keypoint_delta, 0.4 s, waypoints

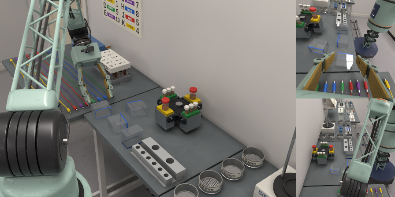R -217 829 1304, 32 70 -64, -89 0 -45, 88. Camera 913, 0 54 84, 100 -1 0

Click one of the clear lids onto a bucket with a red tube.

R503543500497504501497503501
